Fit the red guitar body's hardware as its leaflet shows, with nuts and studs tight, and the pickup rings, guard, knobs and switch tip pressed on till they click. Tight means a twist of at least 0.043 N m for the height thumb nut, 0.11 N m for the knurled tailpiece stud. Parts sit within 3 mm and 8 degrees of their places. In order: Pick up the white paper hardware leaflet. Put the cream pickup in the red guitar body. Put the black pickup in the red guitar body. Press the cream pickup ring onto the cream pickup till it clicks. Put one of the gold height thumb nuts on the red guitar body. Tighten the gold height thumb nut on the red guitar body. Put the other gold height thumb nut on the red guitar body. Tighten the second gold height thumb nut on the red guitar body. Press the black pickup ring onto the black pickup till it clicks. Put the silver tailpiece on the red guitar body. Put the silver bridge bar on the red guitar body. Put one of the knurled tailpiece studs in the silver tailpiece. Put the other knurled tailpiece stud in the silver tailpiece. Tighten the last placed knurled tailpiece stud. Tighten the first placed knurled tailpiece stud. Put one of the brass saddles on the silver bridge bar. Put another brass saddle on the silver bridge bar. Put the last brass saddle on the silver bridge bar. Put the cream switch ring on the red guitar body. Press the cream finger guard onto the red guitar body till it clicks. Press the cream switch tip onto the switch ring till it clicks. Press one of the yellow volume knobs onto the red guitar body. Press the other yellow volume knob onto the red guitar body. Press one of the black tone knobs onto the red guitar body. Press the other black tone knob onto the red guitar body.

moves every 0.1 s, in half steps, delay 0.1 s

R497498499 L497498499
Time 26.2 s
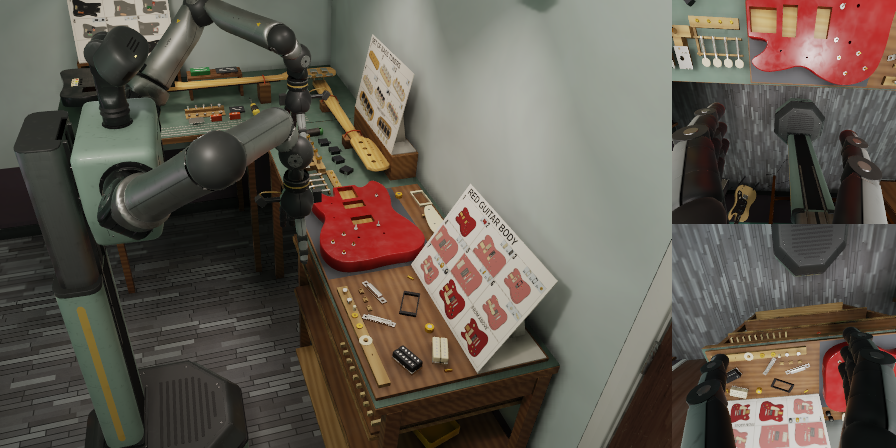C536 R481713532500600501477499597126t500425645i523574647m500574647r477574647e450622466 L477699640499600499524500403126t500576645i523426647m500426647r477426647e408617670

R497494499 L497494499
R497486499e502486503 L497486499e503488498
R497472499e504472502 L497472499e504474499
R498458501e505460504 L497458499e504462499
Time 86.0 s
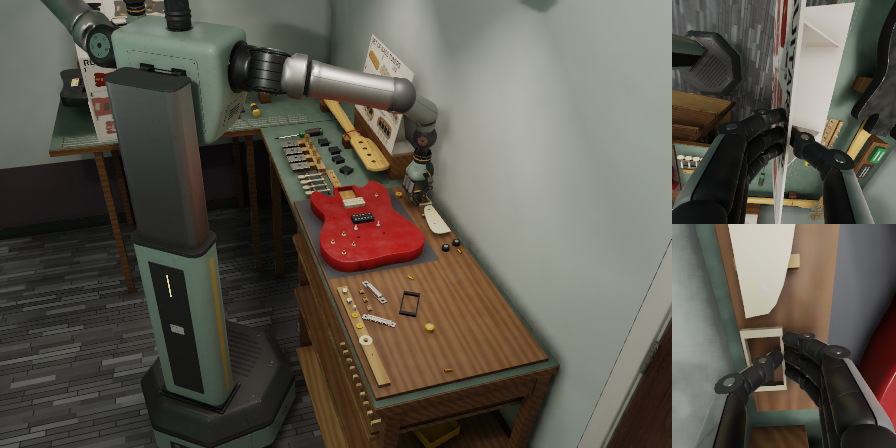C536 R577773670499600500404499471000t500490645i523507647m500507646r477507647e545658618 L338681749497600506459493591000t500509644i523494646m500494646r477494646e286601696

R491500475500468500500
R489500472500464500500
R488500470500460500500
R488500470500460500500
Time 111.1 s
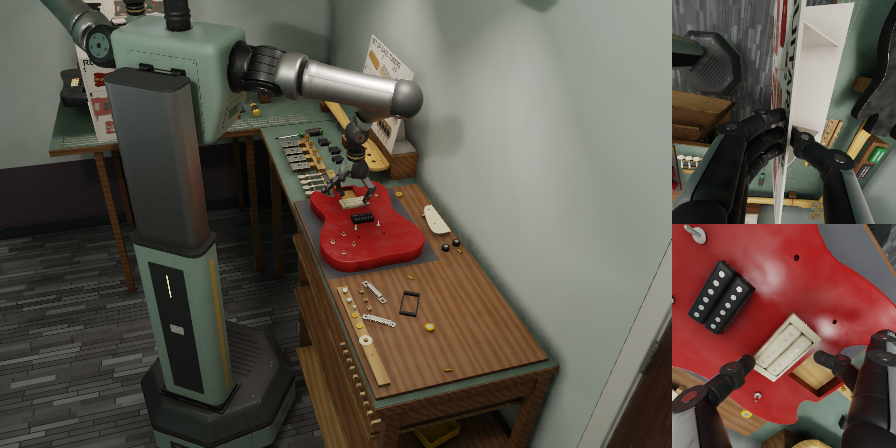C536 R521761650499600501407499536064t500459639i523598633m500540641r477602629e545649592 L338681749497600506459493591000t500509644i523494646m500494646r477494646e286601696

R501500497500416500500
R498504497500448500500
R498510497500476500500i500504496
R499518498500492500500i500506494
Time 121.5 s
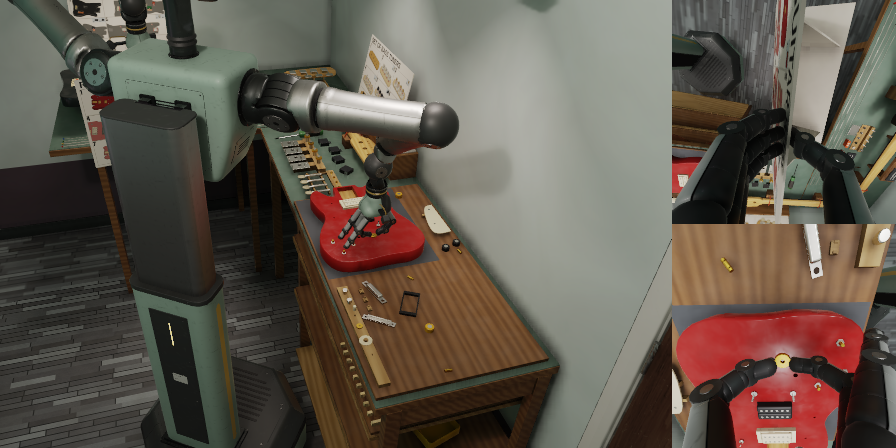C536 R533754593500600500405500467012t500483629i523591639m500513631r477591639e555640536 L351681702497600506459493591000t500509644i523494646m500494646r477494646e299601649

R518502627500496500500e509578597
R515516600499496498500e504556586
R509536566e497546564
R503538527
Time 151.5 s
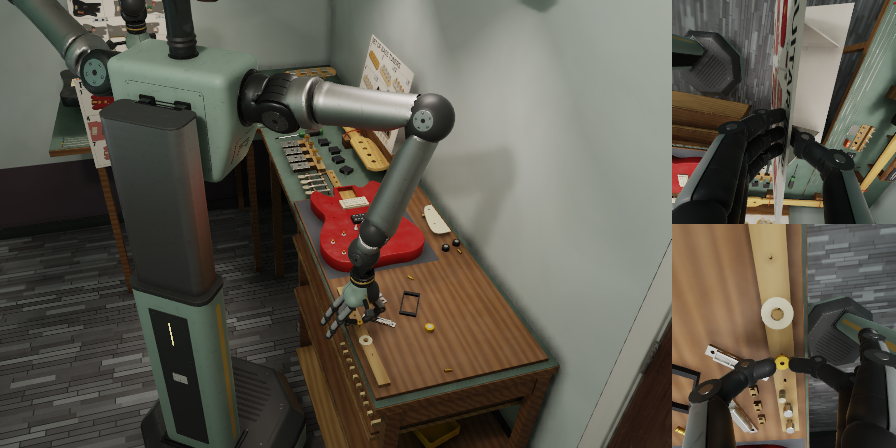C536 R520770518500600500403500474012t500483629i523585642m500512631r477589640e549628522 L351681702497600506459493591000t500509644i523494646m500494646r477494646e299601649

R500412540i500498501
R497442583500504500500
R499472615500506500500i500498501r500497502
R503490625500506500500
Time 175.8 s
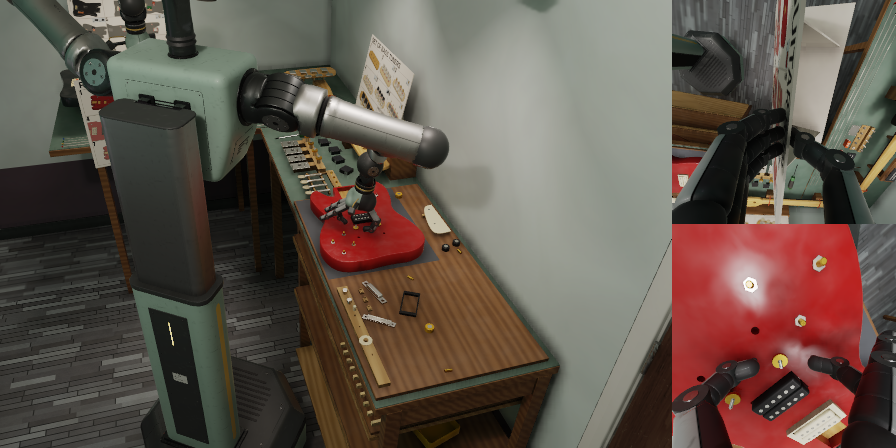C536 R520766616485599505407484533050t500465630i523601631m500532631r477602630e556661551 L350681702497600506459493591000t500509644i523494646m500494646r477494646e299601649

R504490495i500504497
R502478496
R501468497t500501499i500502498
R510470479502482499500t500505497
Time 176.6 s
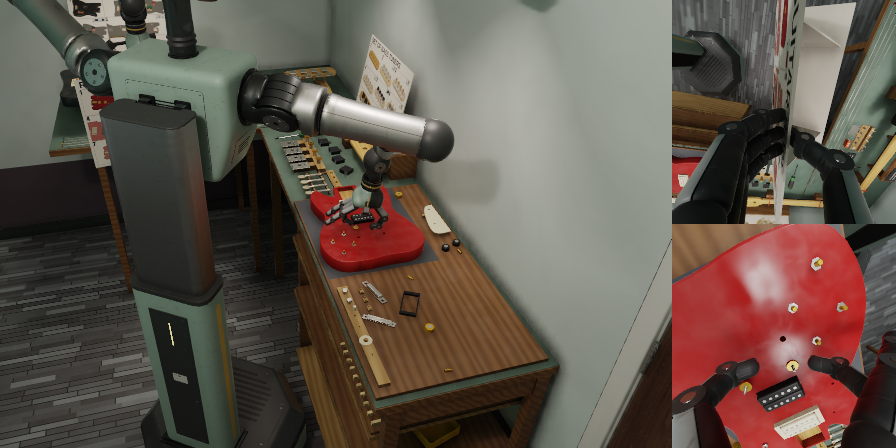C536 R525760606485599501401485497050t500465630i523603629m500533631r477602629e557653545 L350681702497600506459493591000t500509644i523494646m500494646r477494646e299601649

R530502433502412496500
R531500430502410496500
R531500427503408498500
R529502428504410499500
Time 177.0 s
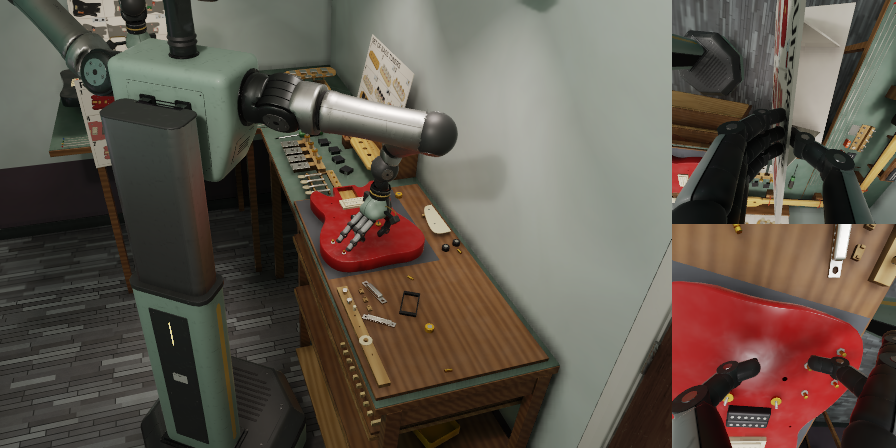C536 R532760592490599494425488435049t500466630i523603629m500533631r477602629e556646539 L351681702497600506459493591000t500509644i523494646m500494646r477494646e299601649

R531502430504412499500
R532500429504410499500
R531500430504412499500
R531502430506410501500
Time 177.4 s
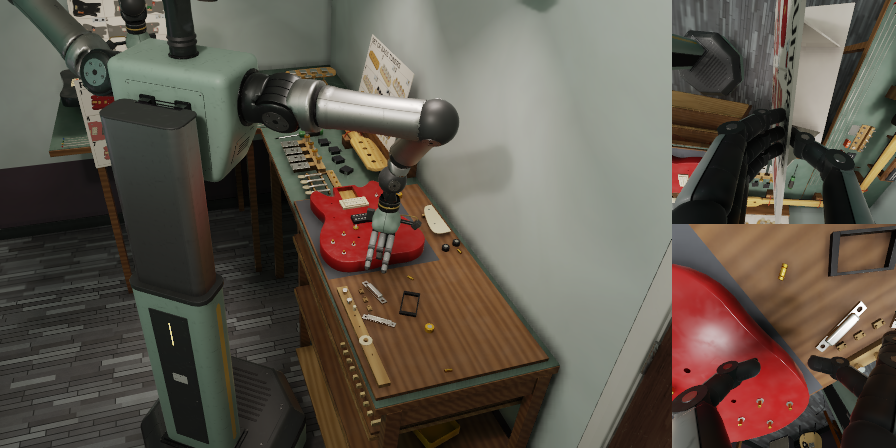C536 R540761577495600492481491402049t500466630i523603629m500533631r477602629e554636533 L351681702497600506459493591000t500509644i523494646m500494646r477494646e299601649

R531502427504410502500e485456474
R532500429502412503500
R532500432503410505500
R531502427503408505500
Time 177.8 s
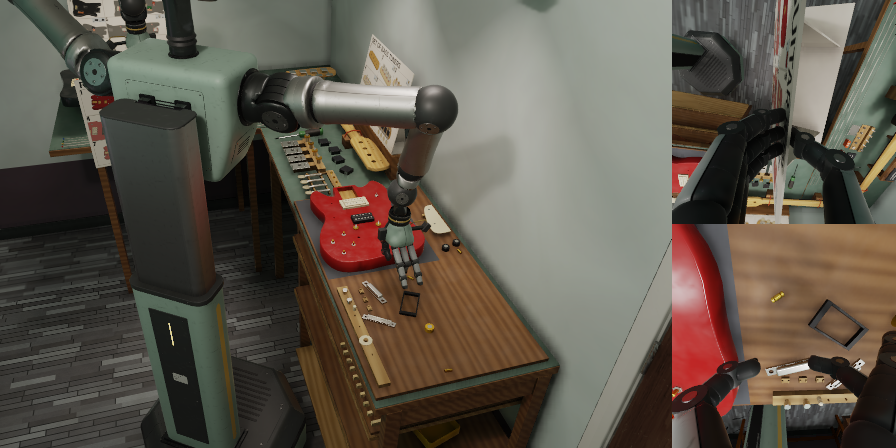C536 R547761561498600492546494411049t500466630i523603629m500533631r477602629e551626528 L351681702497600506459493591000t500509644i523494646m500494646r477494646e299601649

R530502433502412503500
R520502454502436503500
R509500480501468502500
R502500492500486500500
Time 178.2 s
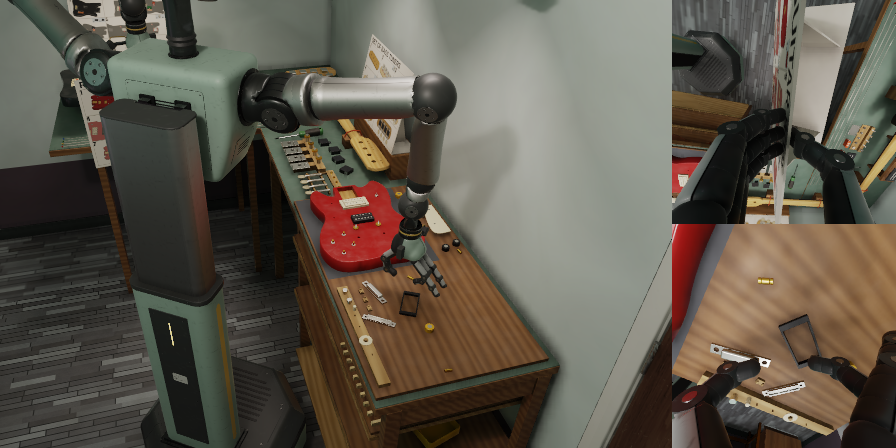C536 R553762550499600493585497448049t500466630i523603629m500533631r477602629e550619527 L351681702497600506459493591000t500509644i523494646m500494646r477494646e299601649

R502500492500488500500
R502500492500490500500
R502500492500490500500
R502500492500490500500
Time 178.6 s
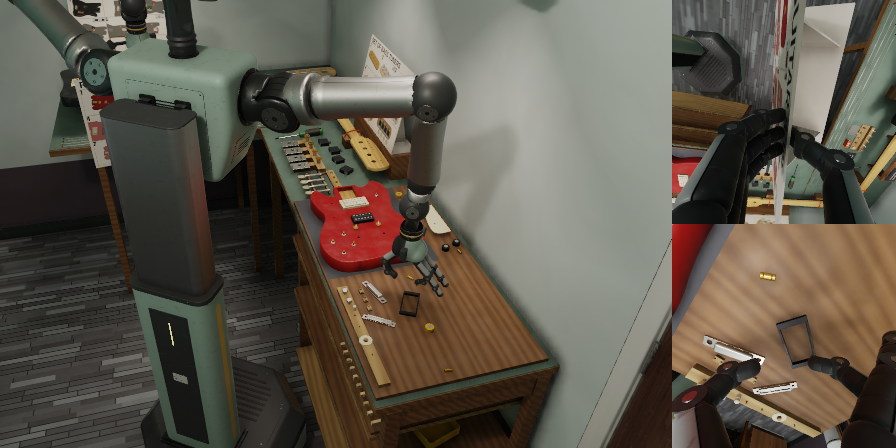C536 R553762549500600493589497455049t500466630i523603629m500533631r477602629e550619527 L351681702497600506459493591000t500509644i523494646m500494646r477494646e299601649

R502500492500490500500e504496514
R501500494500490500500e507492522
R503500491500490500500e510488534
R505498490500490500500e514482551
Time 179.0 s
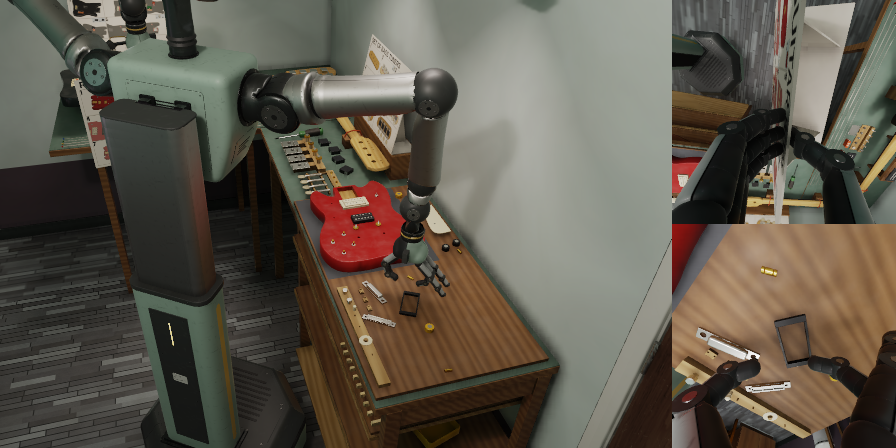C536 R554762547500600493592497462049t500466630i523603629m500533631r477602629e550618530 L351681702497600506459493591000t500509644i523494646m500494646r477494646e299601649

R500500493501490502500e516484561
R497502495501490502500e516490564
R500502493500490500500e514494565
R499502491500490500500e512498562
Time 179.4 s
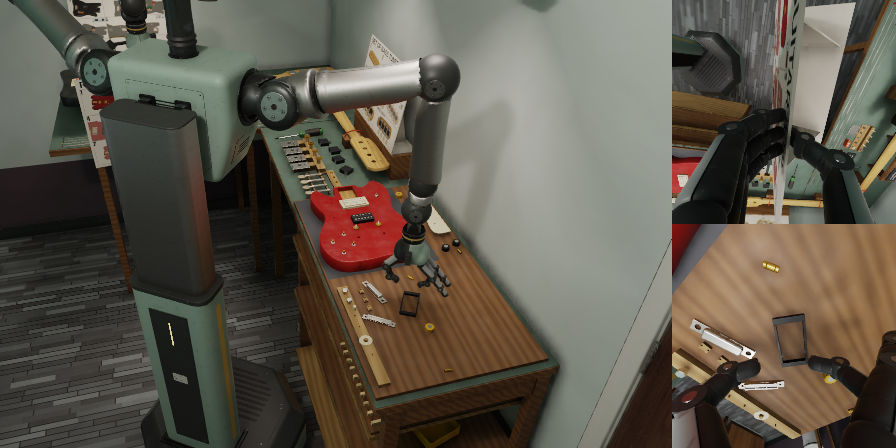C536 R555762546500600493595498469049t500466630i523603629m500533631r477602629e553614542 L351681702497600506459493591000t500509644i523494646m500494646r477494646e299601649

R501518487501492502500e513516549
R504542481e515544523
R506542480e512544507
R504520488e504522499
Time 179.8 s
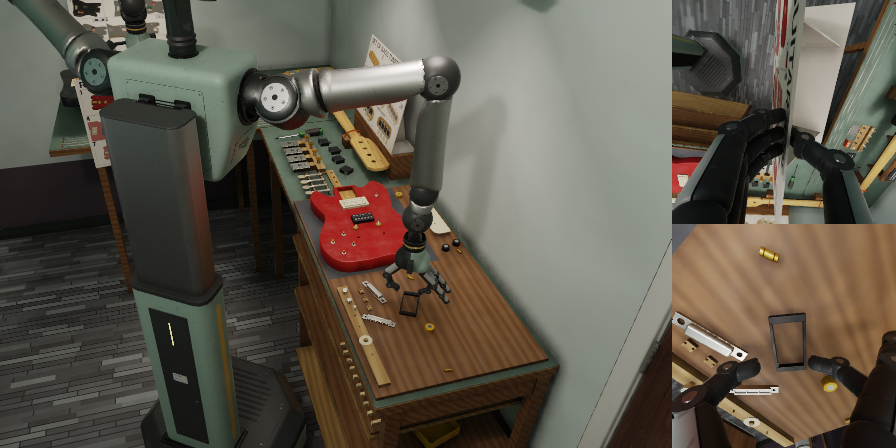C536 R555767544500600493597498474049t500466630i523603629m500533631r477602629e556619552 L350681702497600506459493591000t500509644i523494646m500494646r477494646e299601649

Re501506502
hold
R497498499
R501500497
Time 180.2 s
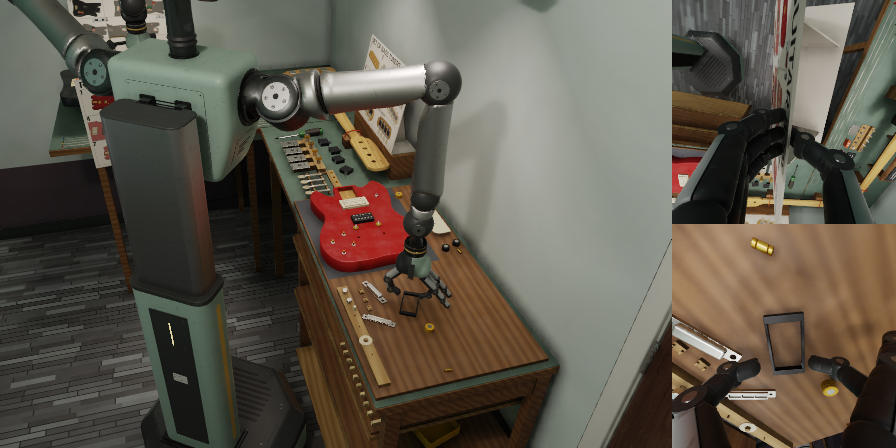C536 R556769543500600493597498474049t500466630i523603629m500533631r477602629e557621552 L351681702497600506459493591000t500509644i523494646m500494646r477494646e299601649

R507504496500498500500e502506506
R509510496e503512508
R505516497e504516502
R500520500e503522498
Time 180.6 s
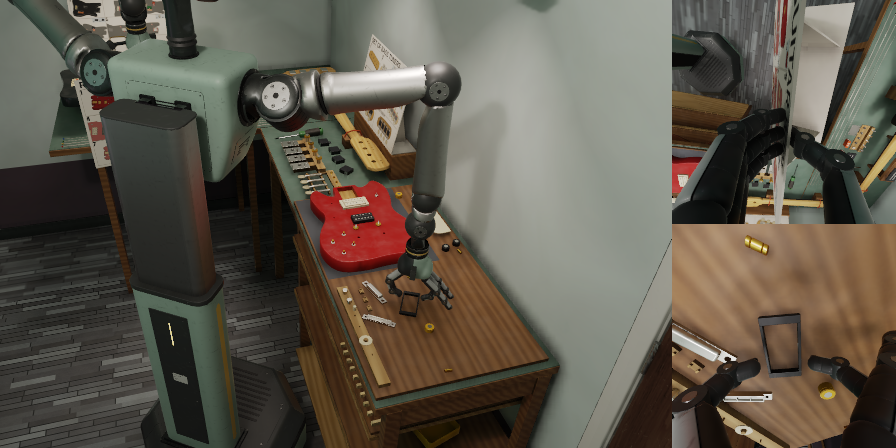C536 R557771542500600493597498475049t500466630i523603629m500533631r477602629e557623553 L351681702497600506459493591000t500509644i523494646m500494646r477494646e299601649

R499524498e504526495
R498522497e503524498
R499518496e502518496
R499510498e501512497
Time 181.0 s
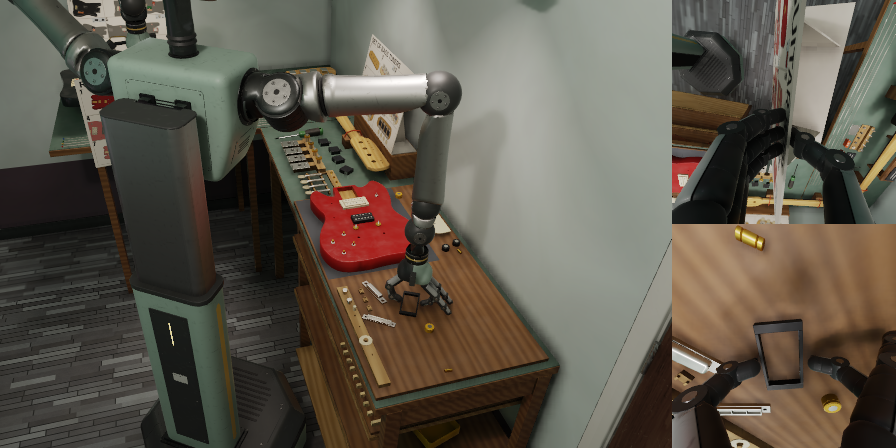C536 R558776542500600493597498475049t500466630i523603629m500533631r477602629e558628552 L351681702497600506459493591000t500509644i523494646m500494646r477494646e299601649

R499502498e500504500
hold
hold
Rt500499501
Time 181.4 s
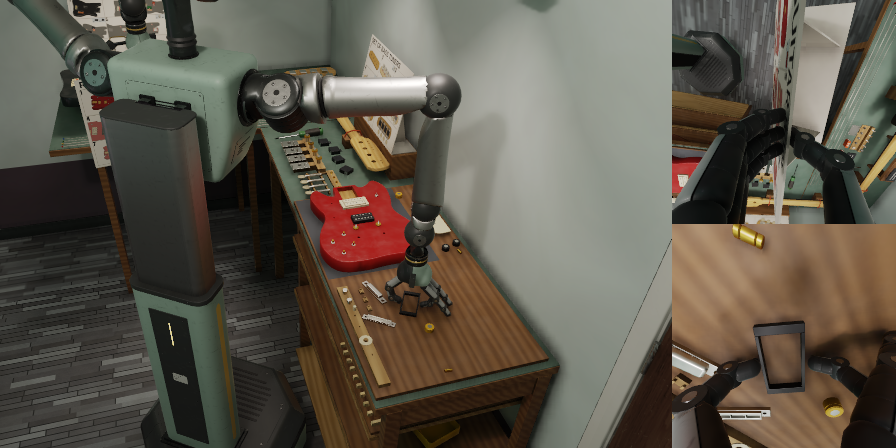C536 R558777542500600493597498475049t500466629i523603629m500533631r477602629e558629552 L351681702497600506459493591000t500509644i523494646m500494646r477494646e299601649

Rt500502500m500496500
Rt500504500m500495500
hold
Rm500495500
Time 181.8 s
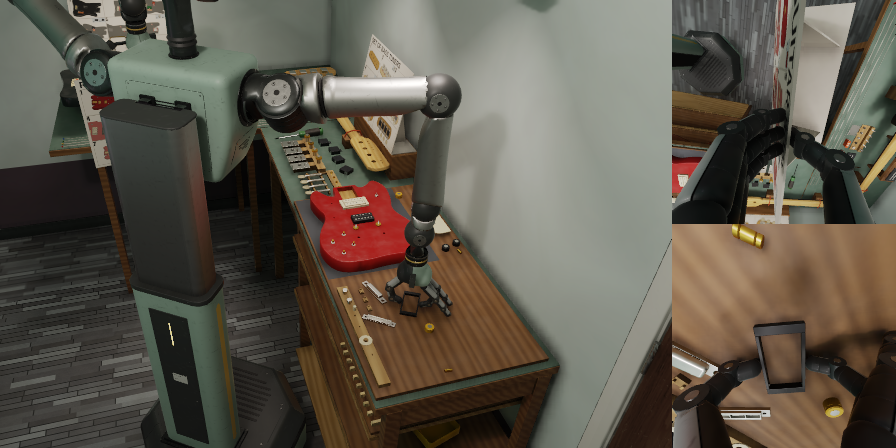C536 R558777542500600493597498475045t500467629i523603629m500530631r477602629e558629552 L351681702497600506459493591000t500509644i523494646m500494646r477494646e299601649

R499500498t500499500i500499501m500496498r500499501
Rt500501500i500494505m500495498r500495504
Rt500501500r500494505
Rt500504499i500494505m500494499r500494505
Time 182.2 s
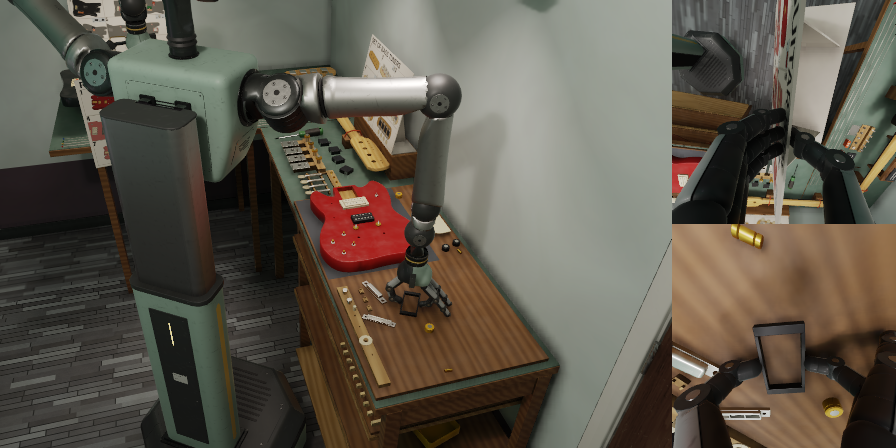C536 R558777542500600493597498475043t500468629i523600632m500528631r477600631e558629552 L351681702497600506459493591000t500509644i523494646m500494646r477494646e299601649

Ri500494505r500494505
R497498499i500494505r500493505
R497494499
R499490498
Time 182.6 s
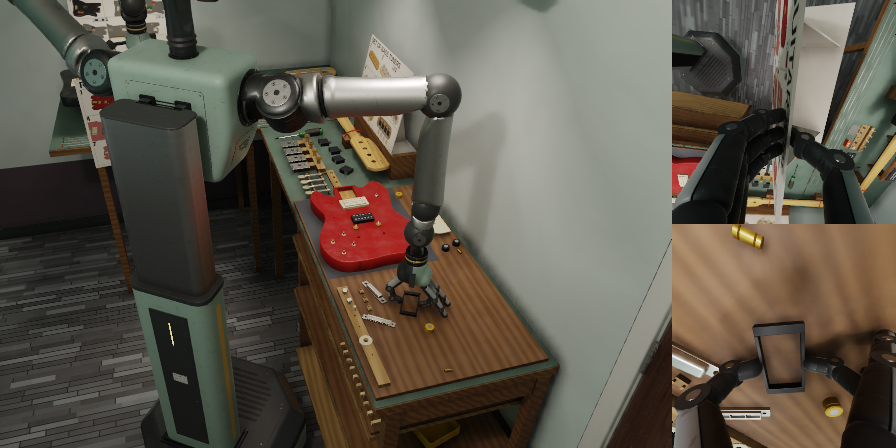C536 R558777542500600493597498475042t500468629i523597634m500528631r477593637e558629552 L351681702497600506459493591000t500509644i523494646m500494646r477494646e299601649

R499484498t500503499i500497502r500495503
R499476498500500500500
R499478498i500499501r500497502
Ri500497502
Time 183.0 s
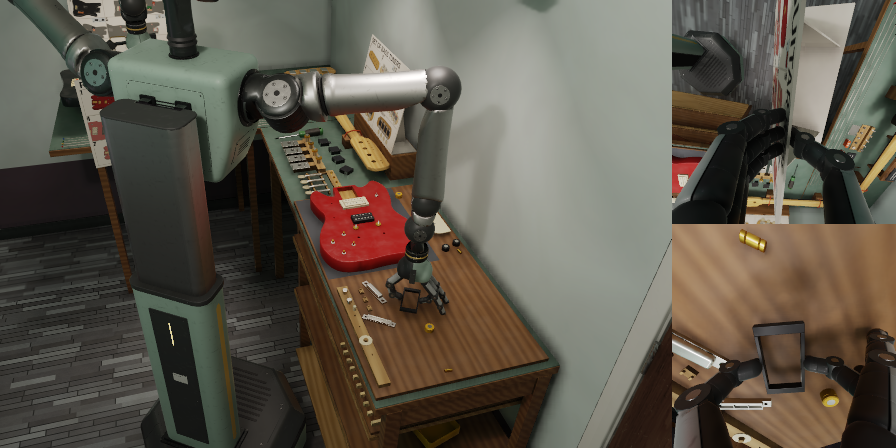C536 R558773542500600493597498475042t500468629i523593637m500528631r477588640e558626554 L351681702497600506459493591000t500509644i523494646m500494646r477494646e299601649

hold
Ri500499500
Ri500499500
R498480501500504500500i500498501
R496450505500508500500i500496502
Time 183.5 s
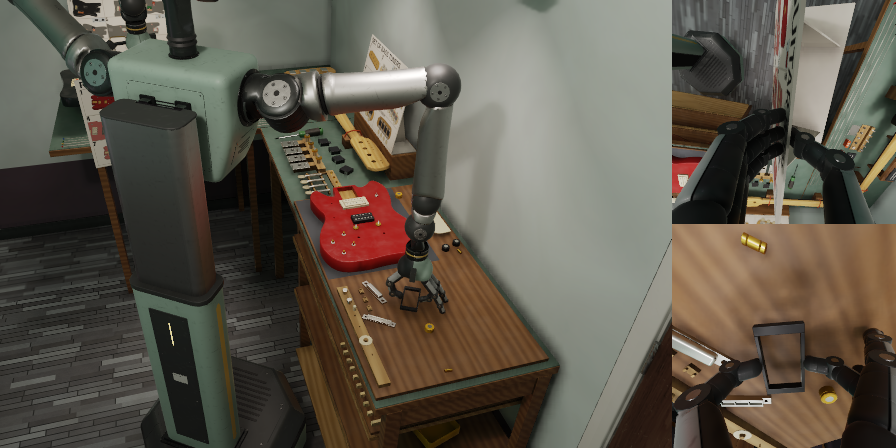C536 R558772542500600493597498475042t500468629i523590639m500528631r477587641e558625555 L351681702497600506459493591000t500509644i523494646m500494646r477494646e299601649

R495434510500510500500
R494434513500512500500
R495454508500510500500
R498482501
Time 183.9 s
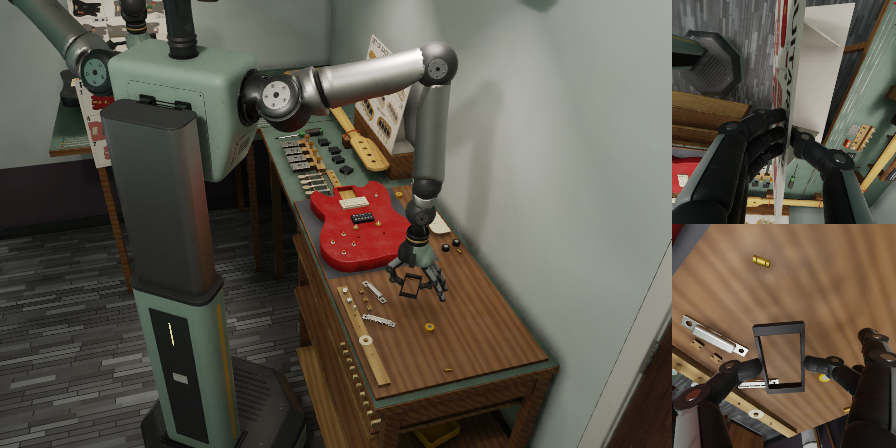C536 R557762544500600493595498469042t500468629i523586640m500528631r477587641e555613562 L351681702497600506459493591000t500509644i523494646m500494646r477494646e299601649

hold
hold
hold
hold
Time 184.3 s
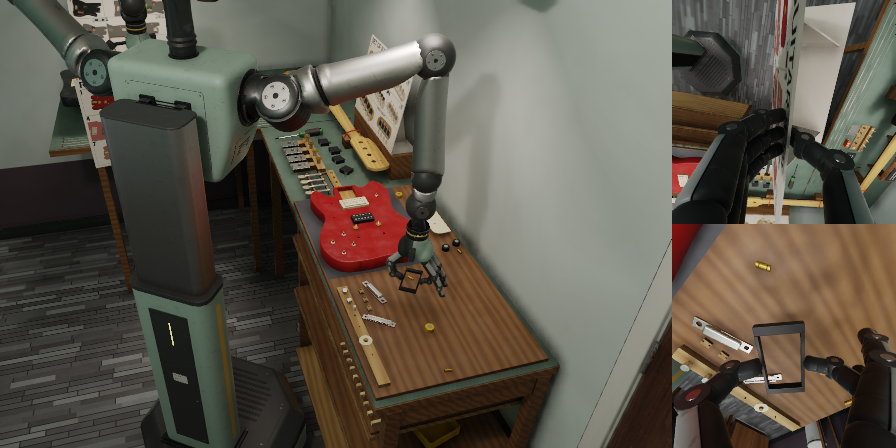C536 R557758545499600493594498466042t500468629i523586641m500528631r477587641e555611563 L351681702497600506459493591000t500509644i523494646m500494646r477494646e299601649

R497498499500502500500
hold
R499498498500502500500
R500498500502504499500
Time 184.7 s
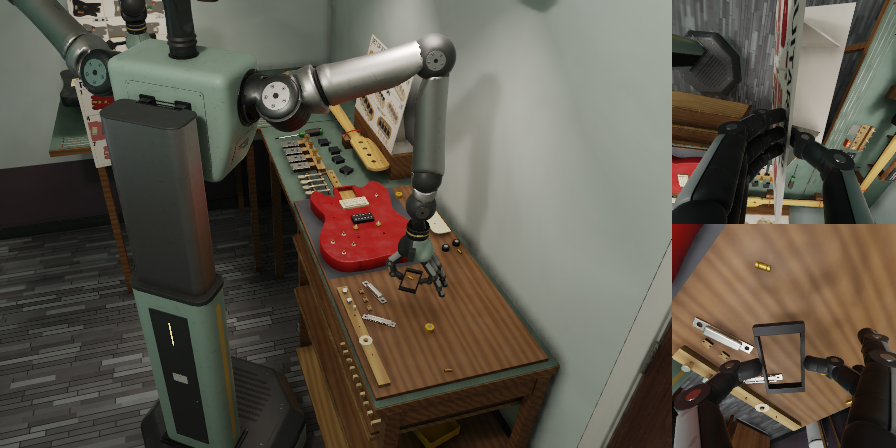C536 R557758545499600493594498466042t500468629i523586641m500528631r477587641e555611563 L351681702497600506459493591000t500509644i523494646m500494646r477494646e299601649

R500496500501508497500e499496491
R498496501499512498500e498494482
R499496503499514498500e498494475
R498496504501516497500e497494473
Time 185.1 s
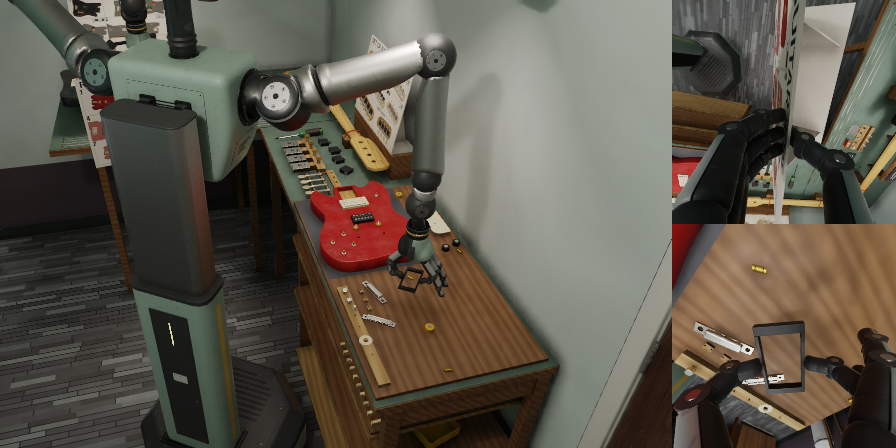C536 R557758545500600493592497460042t500468629i523586641m500528631r477587641e554610561 L351681702497600506459493591000t500509644i523494646m500494646r477494646e299601649

R496496505501518497500e496494469
R493498507500520500500e497496466
R492496510500520500500e496498464
R492498513502522499500e495500463
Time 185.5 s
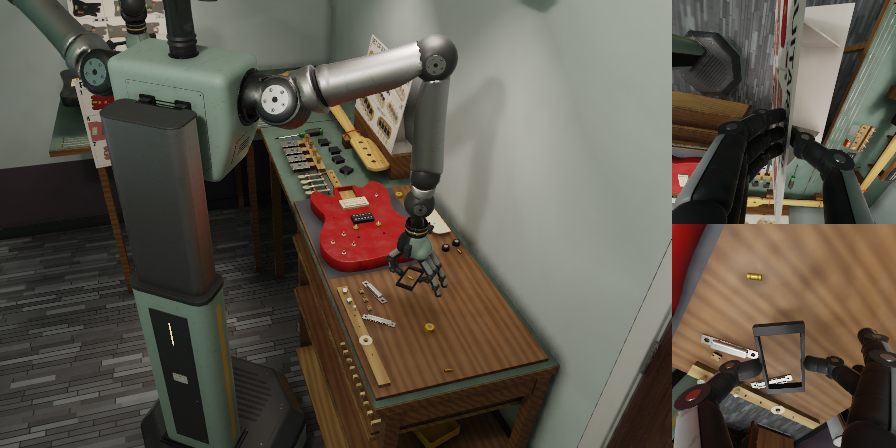C536 R556757547500600493585496448042t500468629i523586641m500528631r477587641e554609555 L351681702497600506459493591000t500509644i523494646m500494646r477494646e299601649

R488498515500524500500e494502458
R488498518500524500500e494506458
R486498519500524500500e495510456
R482498524501526502500e495514456
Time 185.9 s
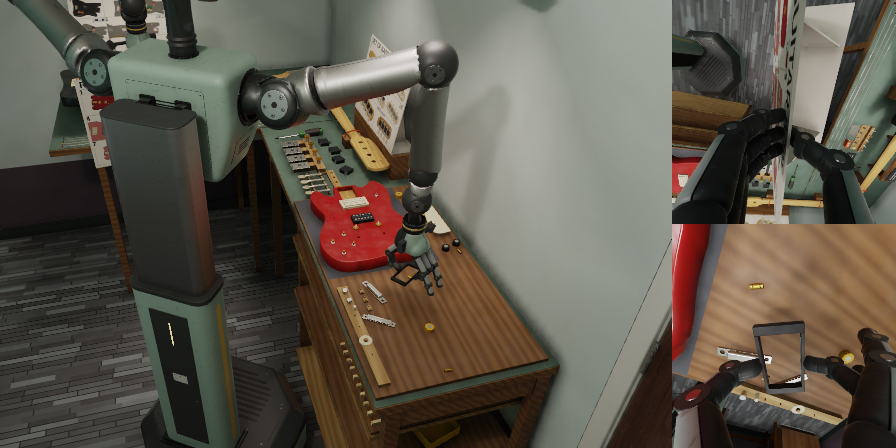C536 R554757550499600493575496434042t500468629i523586641m500528631r477587641e553609546 L351681702497600506459493591000t500509644i523494646m500494646r477494646e299601649

R480498528501524502500e495516460
R479498530499524503500e496522462
R479496533499524503500e497524466
R478496536502522503500e496528464
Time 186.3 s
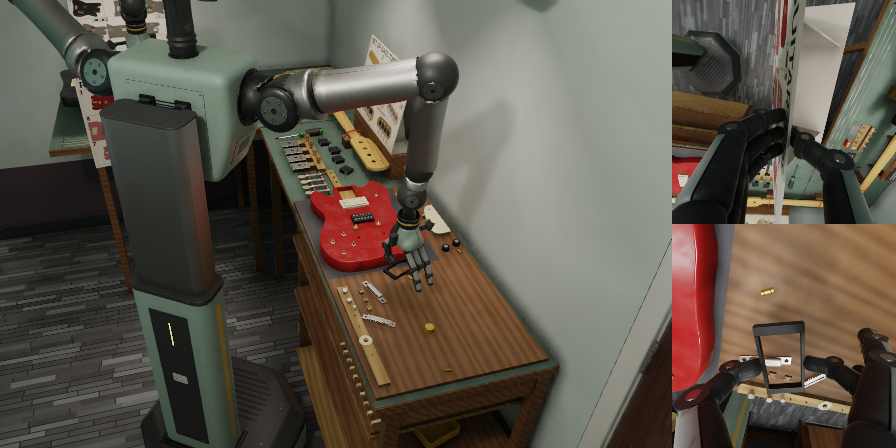C536 R550757556496600494561498421042t500468629i523586641m500528631r477587641e552613537 L351681702497600506459493591000t500509644i523494646m500494646r477494646e299601649

R477494539501520504500e497532466
R479492540499520503500e500532474
R480490539499518503500e500532478
R483488540499516503500e501532483
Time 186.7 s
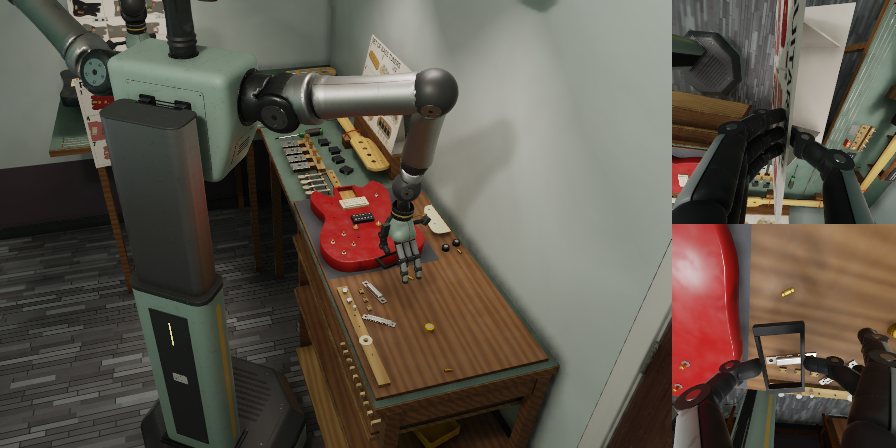C536 R545756565493600495548500412042t500468629i523586641m500528631r477587641e551619530 L351681702497600506459493591000t500509644i523494646m500494646r477494646e299601649

R484486541501514502500e502532492
R486484540500512500500e503532493
R488484537500510500500e503532498
R490482535500510500500e503530498
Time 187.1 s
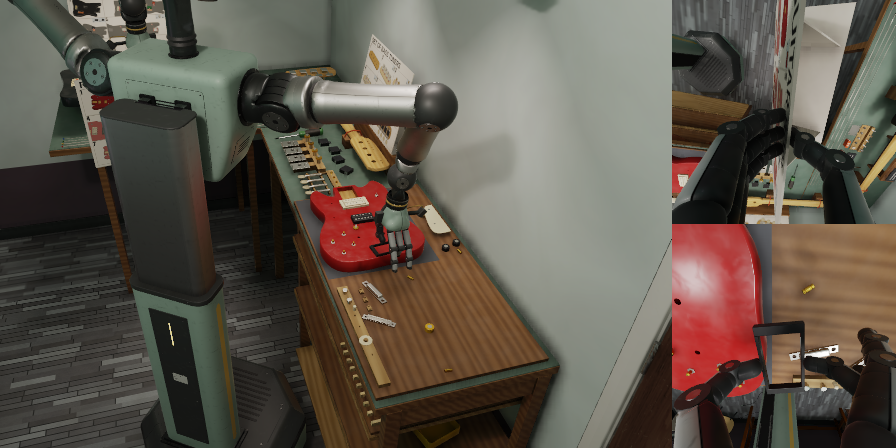C536 R542754573491600497539500408042t500468629i523586641m500528631r477587641e551625527 L351681702497600506459493591000t500509644i523494646m500494646r477494646e299601649

R492482532499510498500e505526504
R495480532499508498500e505528504
R497482528499506498500e505524504
R498482525501504497500e504518507
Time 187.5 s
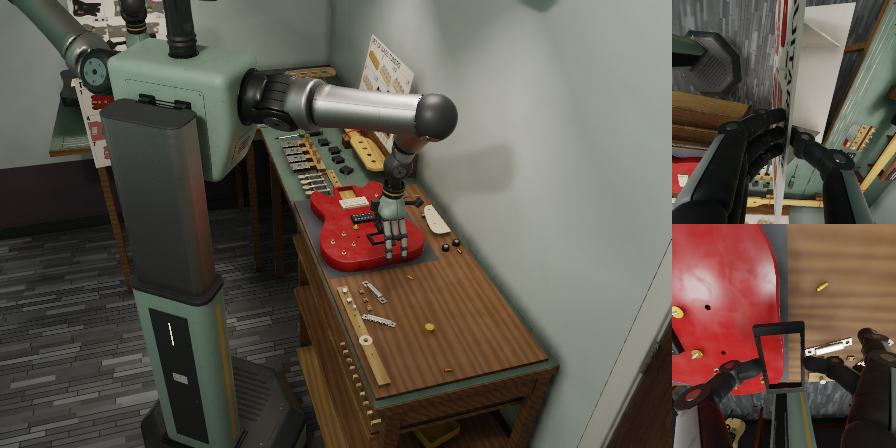C536 R540750582491600496531499405042t500468629i523586641m500528631r477587641e552631527 L351681702497600506459493591000t500509644i523494646m500494646r477494646e299601649

R497482521501504497500e504514507
R499484517499504498500e504514507
R502486513499504498500
R499490510499504498500
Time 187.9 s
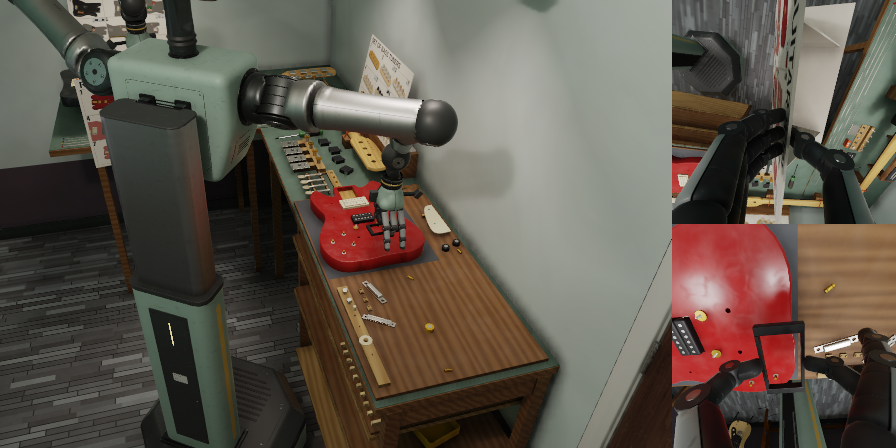C536 R539746587492600497528499404042t500468629i523586641m500528631r477587641e552634528 L351681702497600506459493591000t500509644i523494646m500494646r477494646e299601649

R500490507501502497500
R499494503
hold
hold
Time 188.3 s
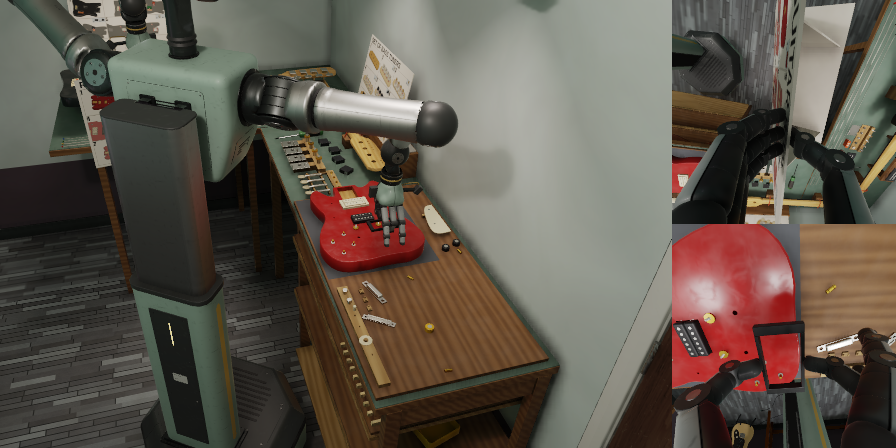C536 R540744589494600496526498404042t500468629i523586641m500528631r477587641e553635529 L351681702497600506459493591000t500509644i523494646m500494646r477494646e299601649

R486514533
R471530572
R461540597
R459542606e519574609
